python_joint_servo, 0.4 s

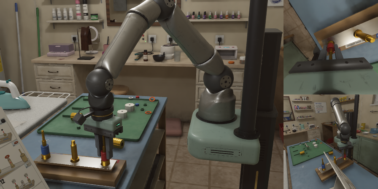R joints -31 36 29 98 -21 52 -3, 364 425 83, 0 0 -100, 95 -30 0, 24. Torso joints 525. Base. Camera 48 1176 538, 24 -92 -32, -97 -24 -3
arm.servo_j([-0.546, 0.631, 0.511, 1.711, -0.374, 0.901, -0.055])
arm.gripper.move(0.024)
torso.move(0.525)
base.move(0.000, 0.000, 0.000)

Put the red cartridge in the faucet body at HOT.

arm.gripper.move(0.034)
